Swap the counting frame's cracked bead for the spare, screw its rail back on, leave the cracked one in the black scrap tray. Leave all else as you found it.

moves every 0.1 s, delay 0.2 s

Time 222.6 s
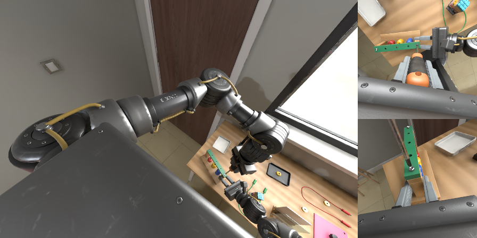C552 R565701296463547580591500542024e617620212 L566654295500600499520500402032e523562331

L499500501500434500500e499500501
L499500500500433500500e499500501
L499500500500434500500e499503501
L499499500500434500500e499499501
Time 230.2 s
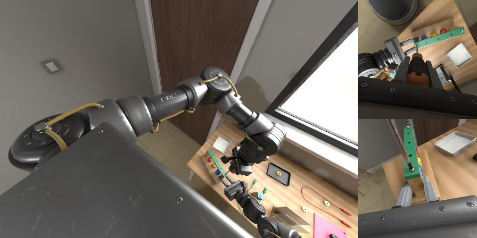C552 R565701297463547580591500542024e617620212 L565656295501600500519500598032e524561331

L500502501500565500500
L500502500500565500500e504493496
L500502500501565500500e503499497
L501502500500566501500e503500496
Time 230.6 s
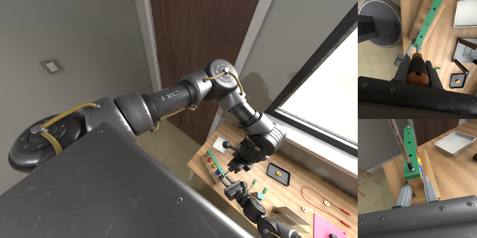C552 R565702297463547580591500542024e617620212 L565656295500600499586500550032e526554329

L500502500500566501500e502503498
L500502500500566500500
L499502499500566500500e502500498
L500502500500564500500e500504500
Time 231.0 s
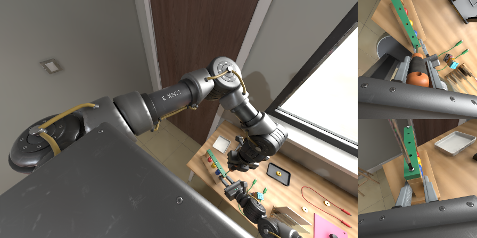C552 R565701297463547580591500542024e618620212 L566656295500600500594500467032e526553328

L500500500500491500500e498508503
Le501498500
hold
L500500500500493500500
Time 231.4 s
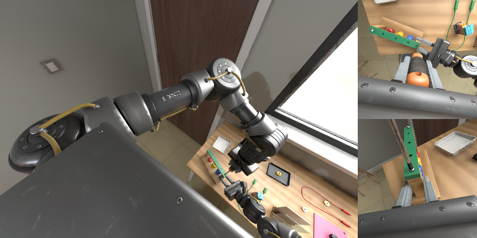C552 R565702297464547580591500541024e617620212 L566656295500600500558500419032e526554328

hold
hold
L500500500500502500500
L500499500500506500500e500502501
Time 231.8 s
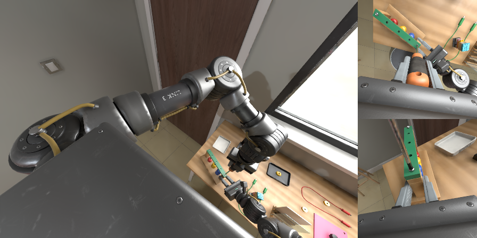C552 R565701297463547580591500542024e617620212 L566656295500600500577500436032e526552328

L500496500500506500500
L500492500500504500500e499501504
L500486500e498496505
L499483500
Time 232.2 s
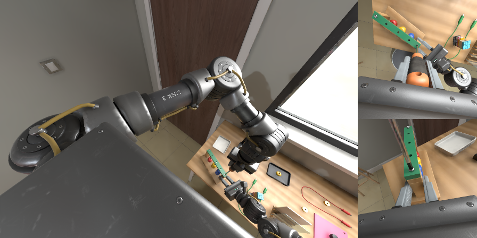C552 R565701296463547580591500542024e617620212 L566655295500600500573500432032e526552328

L499483500
L500486499
L500491500
hold
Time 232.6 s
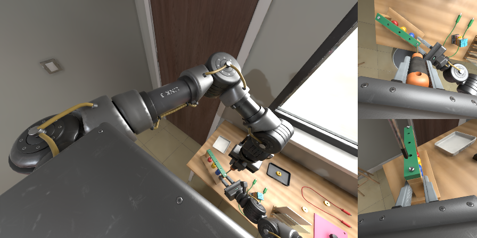C552 R565701296463547580591500542024e617620212 L566649295500600500572500431032e525550329

hold
hold
R500500500500500500520
hold
hold
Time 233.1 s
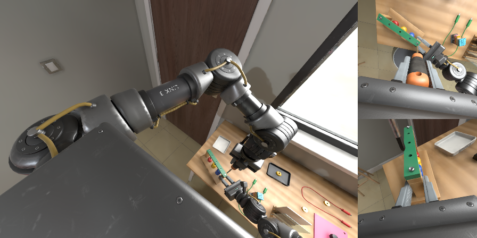C552 R565701296463547580591500542024e617620212 L566647295500600500572500431032e525548329

hold
hold
hold
hold
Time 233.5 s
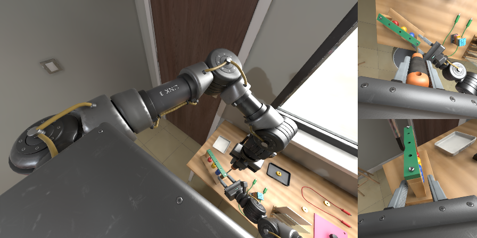C552 R565701296463547580591500542044e617620212 L566647295500600500572500431032e525548329

hold
R502497495500500500503
R505493489
R509487481
R510481478500500501500
R510470481500499503500
R509458489500497505500
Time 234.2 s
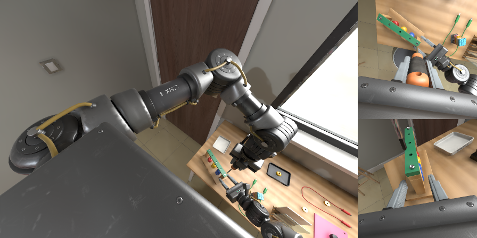C552 R566699293463547580591500541047e620618209 L566647295500600500572500431032e525548329

R509445494501496506500
R509437495501496508500e530457485
R509433494501496508500e528454484 L501500499499503498500
R510433493500496509500e525454482 L503500498498506495500
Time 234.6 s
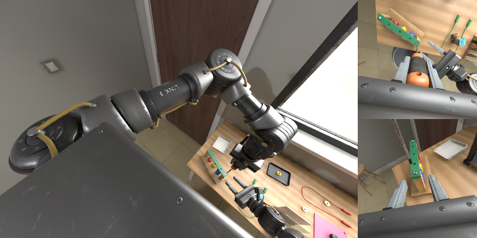C552 R570684287459545579590505544047e630607202 L566647295500600500572500431032e525548329

R512439491500495510500e520458479 L506499496495512491500
R514448490501493513500e515464478 L509499495493518488500
R522464487502491519500e509474480 L512498494490524484500
R529479483502489524500 L513499493489528482500
